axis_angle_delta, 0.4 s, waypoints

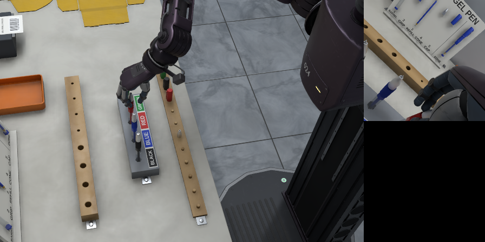R 504 -146 133, 0 0 -100, 100 0 0, 15, tips 13 26 105, 20 52 105, 6 54 106, -9 34 55, -18 33 50. Base. Camera 670 664 1146, -21 -57 -80, -96 27 6

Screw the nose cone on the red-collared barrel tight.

position: 1.2 -2.9 -0.1; rotation: 0.09 0.06 0.99 2.2; gripper: 1.4; thumb: 0.0 0.0 0.0; index: -0.1 0.0 0.0; middle: -0.1 -0.2 -0.1; ring: 0.0 0.0 -0.1; little: 0.0 0.0 0.0
base: 0.0 0.0 0.0
